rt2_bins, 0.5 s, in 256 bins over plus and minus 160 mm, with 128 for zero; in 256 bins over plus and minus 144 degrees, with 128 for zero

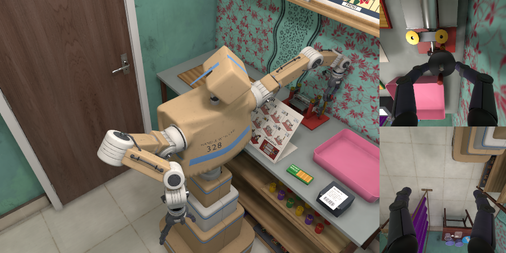R 274 -383 229, 0 0 -100, 0 100 0, 126, tips 0 -74 146, 0 74 147. L 113 798 187, 1 -1 -100, 2 100 -1, 47, tips 0 31 145, 0 -32 146. Base. Camera 784 -693 1345, -58 43 -69, 60 80 -2

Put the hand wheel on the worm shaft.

0 128 128 128 128 128 128 0 128 128 128 128 128 128 128 128 128 128 128 128 116 128 145 130 128 107 132 128 128 128
